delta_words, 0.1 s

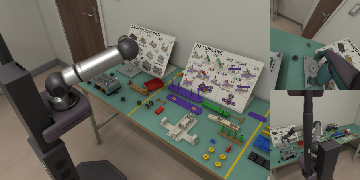R -158 800 1323, -2 100 5, -25 -5 97, 63, tips 15 9 124, 23 87 125, 7 87 125, -10 40 66, -21 39 59. Base. Camera 941, -5 63 78, 100 8 0

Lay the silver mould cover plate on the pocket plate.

R right 30 down 35 away 59 tipnear 1 cw 1 close 4t500501500i500497500m500497500r500500500l500500500 B500500500
